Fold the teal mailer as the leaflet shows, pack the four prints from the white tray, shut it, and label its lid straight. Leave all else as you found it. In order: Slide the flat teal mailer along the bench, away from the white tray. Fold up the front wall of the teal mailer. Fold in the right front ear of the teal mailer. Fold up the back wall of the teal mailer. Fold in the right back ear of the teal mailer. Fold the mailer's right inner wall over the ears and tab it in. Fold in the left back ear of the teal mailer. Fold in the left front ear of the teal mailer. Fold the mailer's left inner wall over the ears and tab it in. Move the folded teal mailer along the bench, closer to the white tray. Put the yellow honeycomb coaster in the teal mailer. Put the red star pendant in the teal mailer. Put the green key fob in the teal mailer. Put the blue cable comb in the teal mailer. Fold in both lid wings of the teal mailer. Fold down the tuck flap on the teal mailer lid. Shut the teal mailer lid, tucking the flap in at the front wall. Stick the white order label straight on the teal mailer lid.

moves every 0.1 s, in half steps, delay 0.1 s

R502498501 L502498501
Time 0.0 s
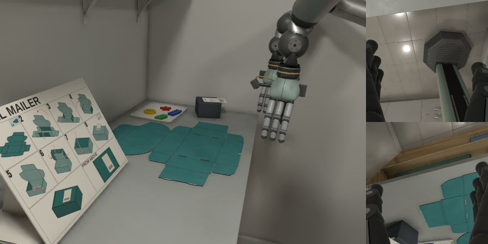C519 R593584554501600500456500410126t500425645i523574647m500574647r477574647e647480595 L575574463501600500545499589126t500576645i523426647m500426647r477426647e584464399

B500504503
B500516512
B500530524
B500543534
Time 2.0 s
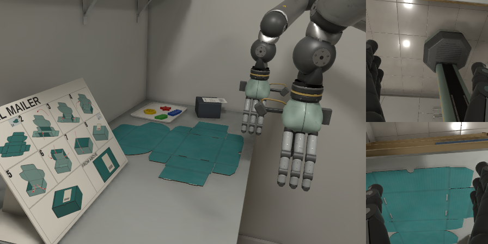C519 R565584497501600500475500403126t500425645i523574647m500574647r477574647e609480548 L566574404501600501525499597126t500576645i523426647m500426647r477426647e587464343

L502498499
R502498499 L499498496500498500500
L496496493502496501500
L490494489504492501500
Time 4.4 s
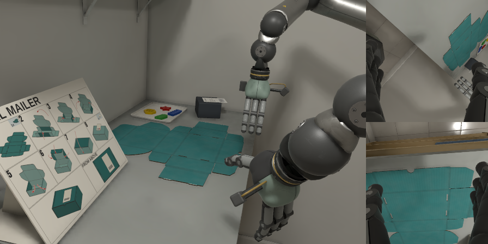C519 R565584497501600500475500403126t500425645i523574647m500574647r477574647e610480548 L538583388483568571451431554126t500576645i523426647m500426647r477426647e619513307

L486538598535500493500e471602532
L486530614535504495500e458594543
L490524630532508496500e449586553
L495516644528512497500e439576565
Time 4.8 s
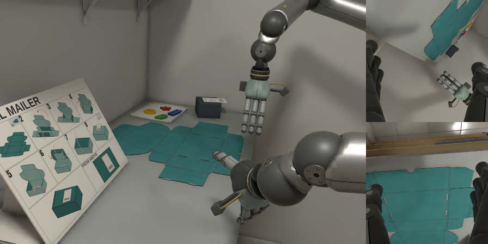C519 R565584497501600500475500403126t500425645i523574647m500574647r477574647e610480548 L535590413489547587449422536126t500576645i523426647m500426647r477426647e610534316

L501506651525518498500e430562575
L508498657523520500500e426550582
L509496653516520502500e425536588
L506494642508518502500e424516590
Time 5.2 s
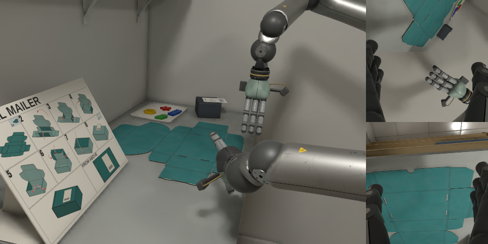C519 R565584497501600500475500403126t500425645i523574647m500574647r477574647e610480548 L536590447503532595453417530126t500576645i523426647m500426647r477426647e595545333

L500494631501516504500e424500591
L494498616495514509500e428488591
L484500606491510512500e435478590
L481498596486508513500e439466589
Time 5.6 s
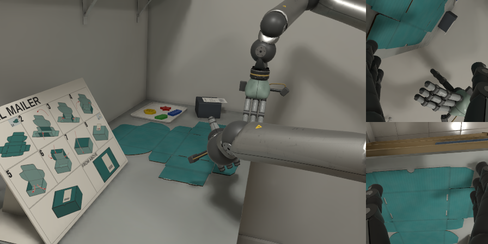C519 R565584497501600500475500403126t500425645i523574647m500574647r477574647e609480548 L534590473512535593461415536126t500576645i523426647m500426647r477426647e579543353

L480496590484508514500e443458590
L477496579480508520500e450450588
L474498568479506525500e457446582
L467498553475506531500e464442579
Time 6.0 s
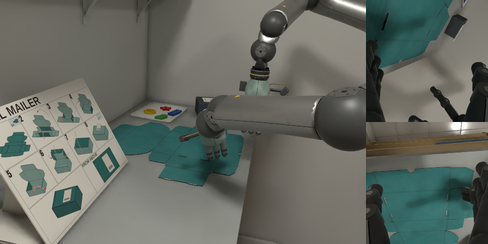C519 R565584497501600500475500403126t500425645i523574647m500574647r477574647e610480548 L528590491511549587477417550126t500576645i523426647m500426647r477426647e568532371

L462500535474508535500e473442571
L456496519473510540500e479438563
L450494507470510542500e484438560
L447488498472508542500e489442551
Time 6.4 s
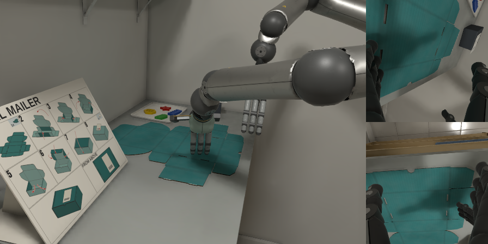C519 R565584497501600500475500403126t500425645i523574647m500574647r477574647e610480548 L518591497500567574503426567126t500576645i523426647m500426647r477426647e563519384

L444482491473508540500
L445476488473508538500
L448470486476506537500
L452470485479506532500
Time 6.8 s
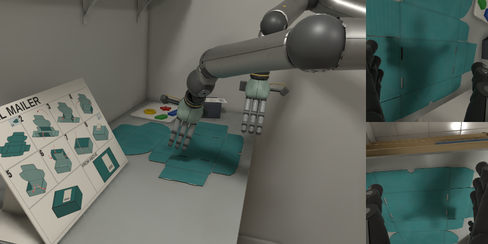C519 R565584497501600500475500403126t500425645i523574647m500574647r477574647e610480548 L505587494482578560527445579126t500576645i523426647m500426647r477426647e562508392

L456468486480506528500
L460470487483504524500
L470474488487502519500e503472526
L474476489490502516500
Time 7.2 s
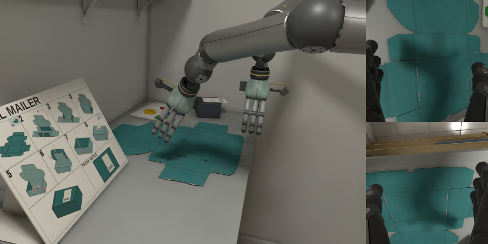C519 R565584497501600500475500403126t500425645i523574647m500574647r477574647e610480548 L496581491469580551539462584126t500576645i523426647m500426647r477426647e563500396

L483480493493502512500
L491490494494500507500
L497494497
hold
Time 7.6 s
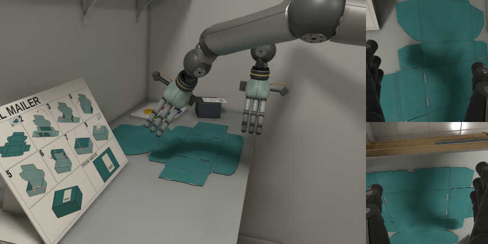C519 R565584497501600500475500403126t500425645i523574647m500574647r477574647e610480548 L492578490465581548541468585126t500576645i523426647m500426647r477426647e563497398

hold
L504498499
hold
R496498507499500502500 L502500499t500498500i500502500m500502500r500502500
R470500544494498513500 L504512499t500494500i500506500m500506500r500506500
R444504578492496523500 L505524497499500502500t500491500i500509500m500509500r500509500
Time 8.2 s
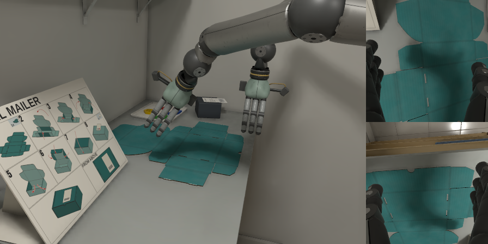C519 R563584499499600499475499403126t500425645i523574647m500574647r477574647e612481551 L492579490465580548541467585126t500575645i523427647m500427647r477427647e563498398

R435506596491496527500 L504528499t500490500i500510500m500510500r500510500
R433504596489496526500 L504526501t500497501i500501500m500501500r500501500
R434502594489496526500e541520548 L504526499t500489502i500505501m500505501r500505501
R432502594491496527500 L505526495t500502500i500502500m500502500r500502500
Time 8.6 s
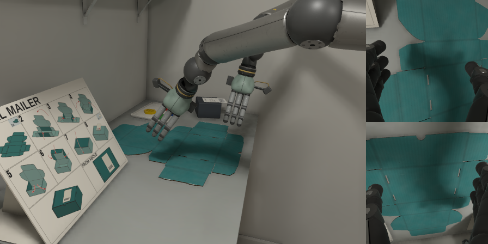C519 R548585519480598491480487403126t500425645i523574647m500574647r477574647e622485564 L493585490465580548542468585113t500566646i523435647m500435647r477435647e563502399

R433502588491496527500 L503526495t500499499i500504500m500504500r500504500
R435504590491496527500 L501528496t500500498
R434506592490496528500 L502528499t500493500i500502500m500502500r500502500
R435506590490496528500 L502524499t500482502i500508501m500508501r500508501
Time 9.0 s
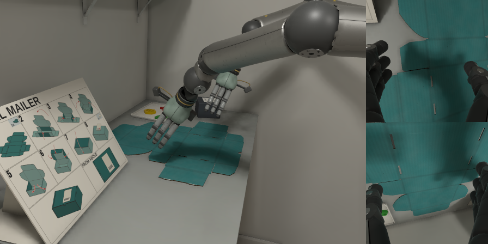C519 R532586540462591483486476404126t500425645i523574647m500574647r477574647e628492572 L493592490464580548542468585107t500564645i523439647m500439647r477439647e563506400

R435514590491498527500e500540506 L503526497t500500499i500500499m500500499r500500499
R442528578492498523500 L503526497t500496500i500502500m500502500r500502500
R462564548496498515500 L501526496t500508498i500496499m500496499r500496499
R486588515498498508500 L501524496
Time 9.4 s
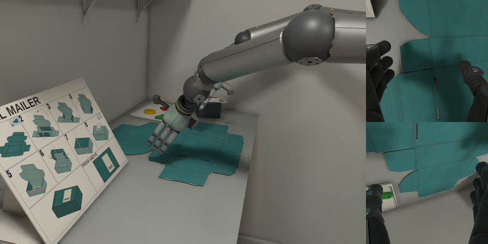C519 R518592559447581476493468406126t500425645i523574647m500574647r477574647e627503572 L493598490464580548541468585097t500557646i523442647m500442647r477442647e563510401

R498560499 L503514497
hold
Li500499500m500499500r500499500
hold
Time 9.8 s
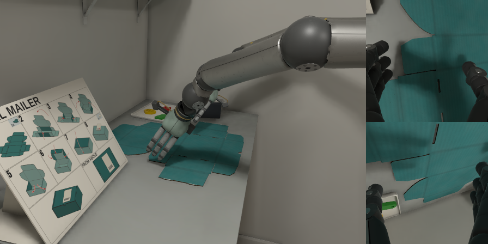C519 R517603560446580475495467406126t500425645i523574647m500574647r477574647e626508571 L493601490464580548542468585104t500562645i523440647m500440647r477440647e563511401

hold
hold
R502498494 L503498497
R502496492 L503496495
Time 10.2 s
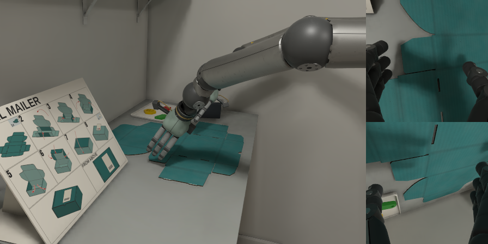C519 R517603560446580475495467406126t500425645i523574647m500574647r477574647e626508571 L493601490464580548542468585105t500562645i523439647m500439647r477439647e563511401

hold
hold
hold
hold
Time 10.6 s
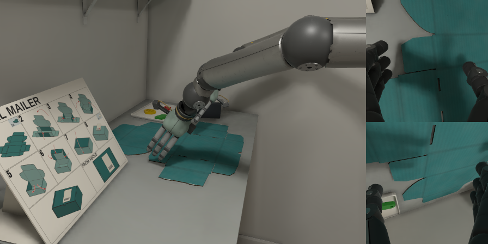C519 R517602559446580475495467406126t500425645i523574647m500574647r477574647e626508571 L493600490464580548541468585105t500562645i523439647m500439647r477439647e563511401

R502516501 L502518501
R504532501 L504534501
R502534499 L504534501
R501522498 L501520498
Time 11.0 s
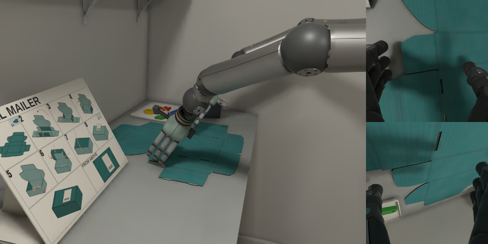C519 R517608560446580475495467406126t500425645i523574647m500574647r477574647e625512570 L493606490464580548542468585105t500562645i523439647m500439647r477439647e564515403

R502508499
L503506497
hold
Lr500498500
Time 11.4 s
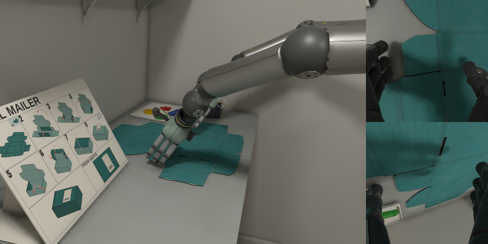C519 R517609560446580475495467406126t500425645i523574647m500574647r477574647e624513569 L493607490464580547542469585105t500562645i523439647m500439647r477441647e564515404

R501500496
R501502496
R501506498 Lr500497500
hold
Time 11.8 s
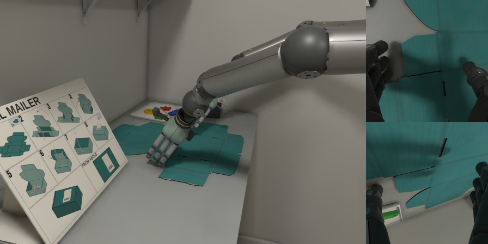C519 R517610560446580475495467406126t500425645i523574647m500574647r477574647e624513569 L493607490464581547542469585105t500562645i523439647m500439647r477440647e564515404

hold
R513504481 L521504506
R526504465 L539502510r500497500
R538504465e517492515 L549504501r500498500
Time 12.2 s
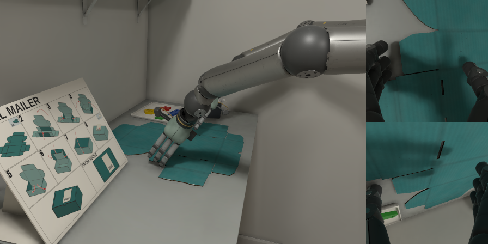C519 R519610556445580476495468405126t500423644i523574647m500574647r477574647e626512571 L496607492464581547542469585105t500562645i523439647m500439647r477437646e564514403

R547504471498502499500e522490518 L552504485
R558504470 L559504472r500501500
R567504466t500502501 L567504466
R574504464 L571504465
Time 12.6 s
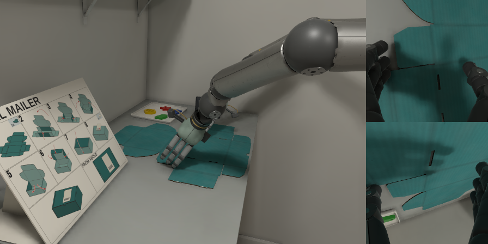C519 R530610551445580477494469405126t500423644i523574647m500574647r477574647e634509576 L508607487464580547542469585106t500562645i523439647m500439647r477438646e562511393

R574504462t500503501 L573504466502500499500r500501501
R572504463 L573504466r500501501
R569504465e546512521 L571504465
R569504465 L569504465r500502501
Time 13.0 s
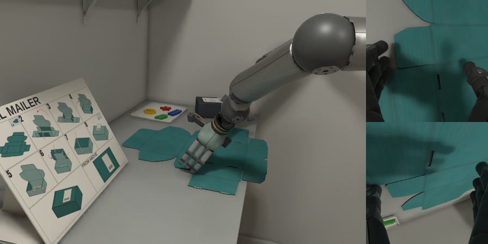C519 R545610544445580477494469405126t500423644i523574647m500574647r477574647e645509582 L523607481463580547542469585106t500562645i523439647m500439647r477438647e562509382

R567504466t500503502 L566504468
R555504471 L554504475
R539504479 L540504482
R520504489t500504502 L522504489r500502500
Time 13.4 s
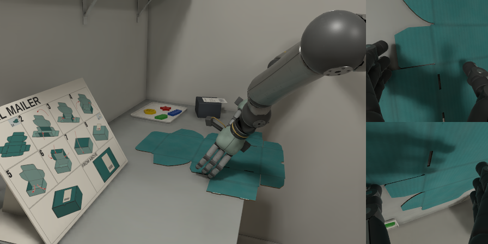C519 R556610539445580477494469405126t500423645i523574647m500574647r477574647e652510585 L534607476463580547542469585106t500562645i523439647m500439647r477439647e563509376

R510504492t500504501
hold
R505504495 L505504497
R505502495i500499500m500499500r500499500 L507500498503498497500t500498500i500502500m500502500r500503500
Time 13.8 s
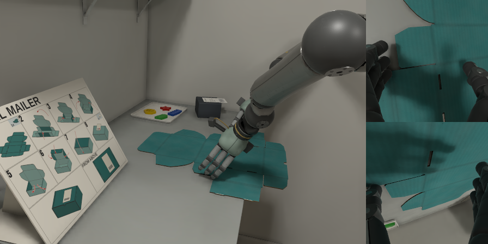C519 R556610538445580477494469405126t500423644i523574647m500574647r477574647e653510585 L534607475463580547542469585106t500562645i523439647m500439647r477439647e563509376

R505486497496500499500t500507501i500495500m500495500r500495500 L513482499506492491500t500495500i500505500m500505500r500506500
R507470498498498499500t500509501i500492500m500492500r500492500 L520462503510480486500t500491500i500508500m500508500r500509500
R519460491501494504500t500511500i500490500m500490500r500490500 L529466508514462477500t500489500i500510500m500510500r500510500e499492504
R539464479506486510500t500510499i500490499m500490499r500490499 L542482513517448467500t500491500i500511500m500511500r500511500
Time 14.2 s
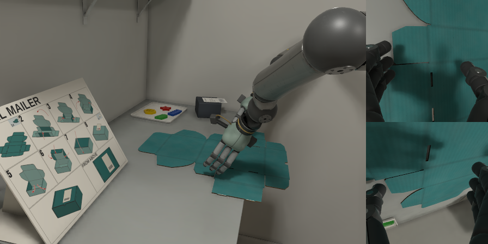C519 R558605538445580475497469405115t500432646i523565647m500565647r477565647e657508586 L538602476465581547524460588092t500555645i523447647m500447647r477447646e563507375

R559480466515476514500t500508499i500489499m500489499r500489499 L545492516519442461500t500493500i500512500m500512500r500511500
R574496456520470520500t500507500i500489500m500489500r500489500 L542496520520440462500t500494500i500512500m500512500r500512500
R579502451521466522500t500506500i500489500m500489500r500489500 L539496523520440462500t500494500i500512500m500512500r500512500
R577502452521466522500t500506499i500494500m500494500r500494500 L536494526519440461500t500493500i500512500m500512500r500512500
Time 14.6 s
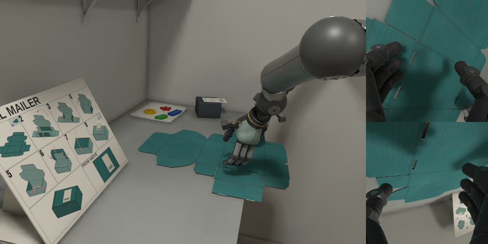C519 R573603529440575473521483404094t500441645i523552647m500552647r477552647e670510589 L548601481469584544471448580071t500548645i523460647m500460647r477461646e563512379

R574502456521466522500t500507499i500495500m500495500r500495500 L532492529519440461500t500491500i500512500m500512500r500512500
R573502457521466522500t500508499i500496500m500496500r500496500e560518499 L531492531519440461500t500491500i500512500m500512500r500512500e499520533
R571502459522466520500t500500501i500497500m500497500r500497500 L525490530516440463500t500490500i500512500m500512500r500511500
R571502459521464522500t500508501i500492500m500492500r500492500 L522488533516440463500t500489500i500505500m500505500r500505500
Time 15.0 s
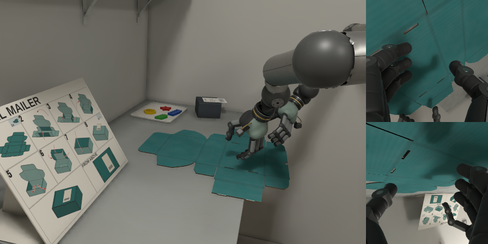C519 R589603520435570469546503411082t500448645i523547646m500547646r477547646e683513589 L554599488475587542426455550048t500539645i523474647m500474647r477474647e563517385

R569502460521464522500t500501500i500499500m500499500r500499500 L518492532514438462500t500488500i500505500m500505500r500505500
R568506464523464523500t500504499 L513492530512438462500t500488500
R563512473522462525500t500502499 L508494531510438461500t500498500r500501500
R558518482522462525500 L504498532508438463500t500491498i500506499m500506499r500506499
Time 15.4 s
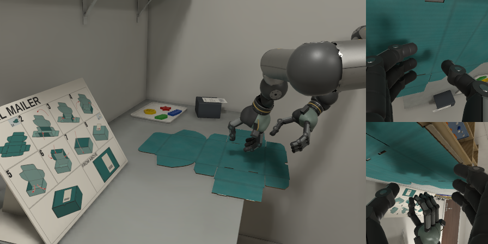C519 R603605513433564462566526429077t500451645i523545647m500545646r477545646e692514588 L557598495482590540403478505032t500528645i523478647m500478647r477478647e564522393

R554526492524460525500 L501502529506438462500t500498500i500501500m500501500r500501500
R550530499526460526500 L497504526504438462500t500495500i500499500m500499500
R546532500524460525500 L494508523502438461500t500496500i500501500m500501500r500501500
R542532497523462523500 L492510523504438462500t500489496i500505498m500505498r500505498e511514538
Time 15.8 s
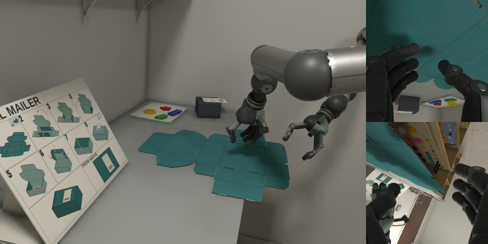C519 R614611512434559453575551458076t500452645i523546646m500546646r477546646e696514587 L556599502491593536409507459027t500524645i523480646m500480646r477480646e566527403

R535540493521466522500e486518498 L491512518504438462500t500499500i500499500m500499500r500499500
R527552484518472517500e477534500 L488512515504438462500
R512554476510484509500e468548498 L489516511504440462500r500496501
R497552472 L489520510502440461500
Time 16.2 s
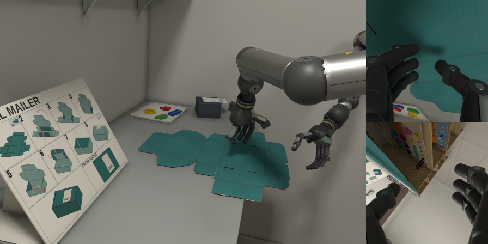C519 R620622509437557447574564480076t500452645i523546646m500546646r477546646e691521587 L554602506503593537444532424025t500522644i523480646m500480646r477480646e568531408

R489550470 L489532503503448466500
R485546471 L492542500503458474500
R474532472502500501500 L497544495502476486500
R466518472 L500538494
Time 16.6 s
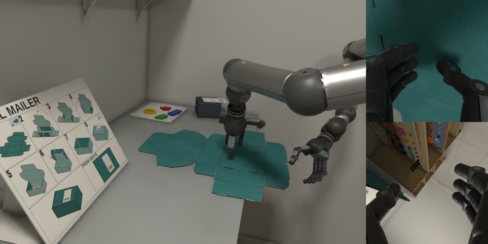C519 R616631503437557447574564481076t500452645i523546646m500546646r477546646e682532585 L552611507510591539477541412026t500523645i523479646m500479646r477479646e571537410

R462508473 L500532494
R463502478 L501534496t500503502
R473500486 L502530501t500507504
L505526503t500512506
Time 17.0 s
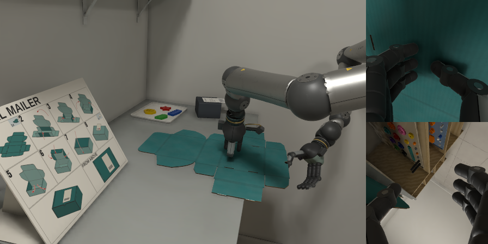C519 R609633498437557447574565481075t500453645i523546646m500546646r477546646e677536584 L551613506509591540478541412015t500512640i523479646m500479646r477479646e572539410

Lt500516507
Lt500520508
R494490500 Lt500523509
R487464509499498496500t500498500 Lt500526509
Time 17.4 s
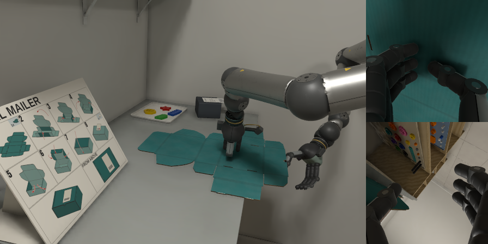C519 R609632499436556447574565481075t500453645i523546646m500546646r477546646e677536584 L551614507509591540478541412014t500511640i523479646m500479646r477479646e572539410

R478434519498498491500t500497501 L509522496498502499500t500528509
R470416521497498487500 Lt500530508
R463416513496498482500t500495500 Lt500532508
R451424512495500480500t500495500 Lt500535508
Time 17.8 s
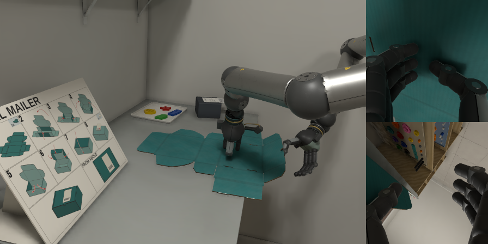C519 R604618502442561446579558480074t500454646i523546646m500546646r477546646e681524587 L551613507509591540477541412016t500513641i523479646m500479646r477479646e572538411

R441436513493500480500 Lt500536507
R429458516493500480500t500495499e456478503 Lt500537507
R423476519495500480500e440488501 Lt500537506
R429494518497500481500 Lt500537506
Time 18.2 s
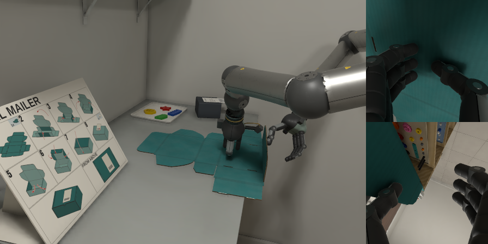C519 R590609505452566443587544478072t500456645i523546646m500546646r477546646e674520588 L551613508509591541477541412019t500516642i523479646m500479646r477479646e572538411

R442506516498500485500t500491499 Lt500538506
R458514511497500489500 Lt500538506
R473516507498500491500t500492500 L510530486t500539505
R482512506 Lt500539505
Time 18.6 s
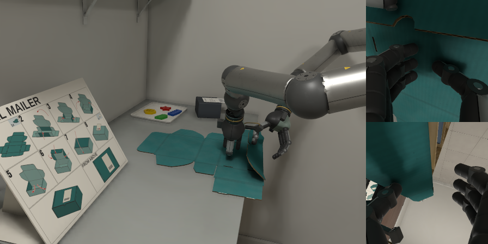C519 R582610507458568441590537478073t500455644i523546646m500546646r477546646e666521587 L551612508509591541477542412020t500517642i523479646m500479646r477479646e572538411

Rt500490500
Rt500488500
Lt500538504
Rt500486500
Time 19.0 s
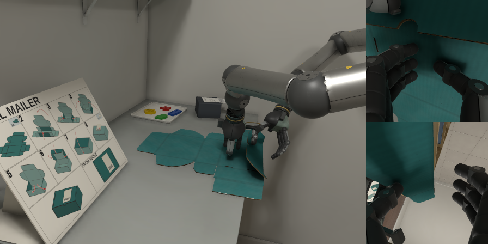C519 R582610507457568441590537478072t500456644i523546646m500546646r477546646e665521587 L551612508509591541477542412022t500518642i523479646m500479646r477479646e572538411

hold
Rt500485500
Rt500484500
hold
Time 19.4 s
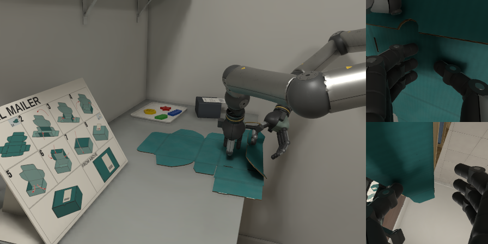C519 R582611507457568441590537478072t500456644i523546646m500546646r477546646e665521587 L551612508509591541477542412022t500519642i523479646m500479646r477479646e572538411

Rt500483500
Rt500483500
Rt500482500
Rt500482500
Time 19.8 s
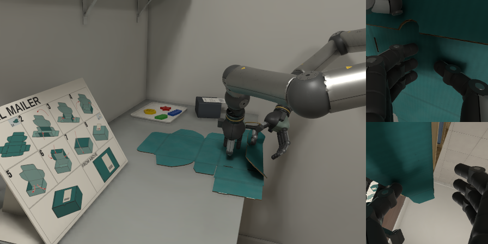C519 R582611507457568441590537478074t500454645i523546646m500546646r477546646e665521587 L551612508509591541477542412022t500519642i523479646m500479646r477479646e572538411

hold
R487508503t500482499
Rt500482499
hold
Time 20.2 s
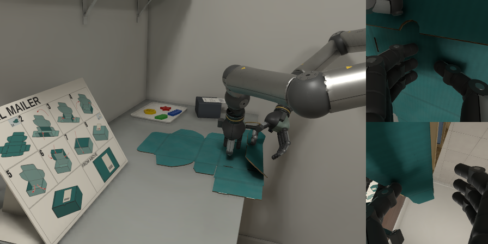C519 R582611507457568441590537478074t500454645i523546646m500546646r477546646e665521587 L551612508509591541477542412022t500519642i523479646m500479646r477479646e572538411

hold
Rt500482498
hold
Rt500483498
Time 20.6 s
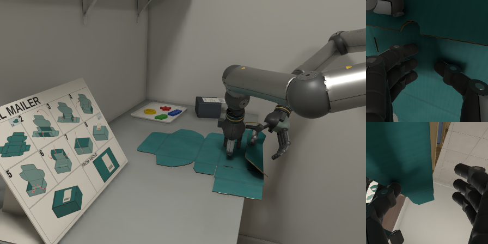C519 R582611507458569441590537478076t500452645i523546646m500546646r477546646e665521587 L551612508509591541477542412022t500519642i523479646m500479646r477479646e572538411

hold
hold
Rt500485498
hold
hold
Rt500485499
hold
Rt500486499
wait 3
Rt500487499
hold
Rt500487500
hold
Lt500537505
hold
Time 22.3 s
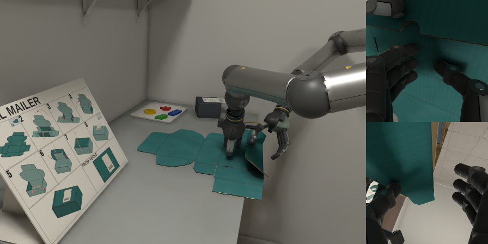C519 R582611507458569441590537478075t500453645i523546646m500546646r477546646e665521587 L551612508509591541477542412022t500519642i523479646m500479646r477479646e572538411

R493504502501502498500
R516494496501502502500
R542482490502502507500t500488499
R560480493496508499500t500492499
R565484499485514486500t500497499
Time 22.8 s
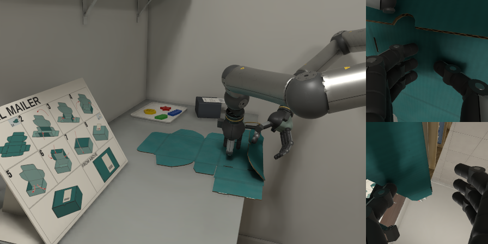C519 R587609506454567442589540477085t500443645i523546646m500546646r477546646e674519588 L551612508509591541477542412022t500518642i523479646m500479646r477479646e571538411

R549486509473518468500t500501500
R536486520467524454500t500504500
R526486526464526447500t500505501
R522484527461526444500t500506501
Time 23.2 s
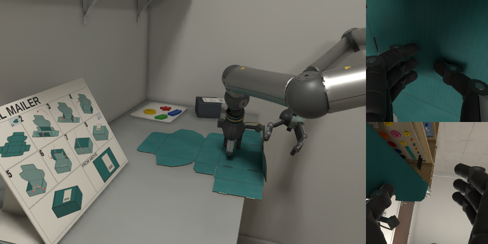C519 R598605510462566435590509457084t500444644i523546646m500546646r477546646e681516589 L551612508509591541477542412022t500519642i523479646m500479646r477479646e571538411

R519484530461526444500t500506501
R514486533463526447500t500506500
R504486540463526447500
R496488547461526444500
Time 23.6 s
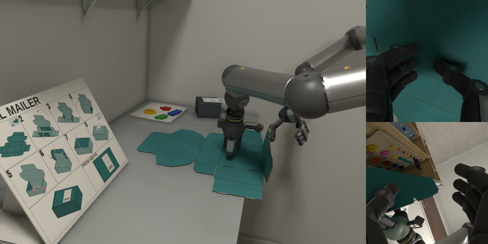C519 R602602517474558423573460445078t500450645i523546646m500546646r477546646e683515589 L551612508509591541477542412022t500519642i523479646m500479646r477479646e571538411

R491490549461526444500e477506500
R489492551463524447500e473508499
R487494557463526447500e473512499
R488498555463526447500
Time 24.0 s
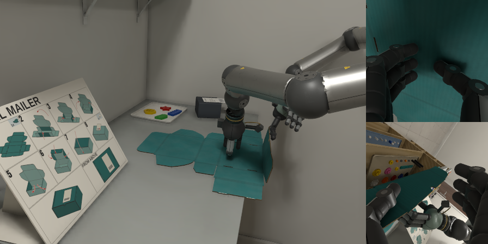C519 R600600529480544412536420452076t500452645i523546646m500546646r477546646e678517589 L551612508509591541477542412022t500519642i523479646m500479646r477479646e572538411

R487500557463526447500
R488502555465524451500
R493502533479514470500
hold
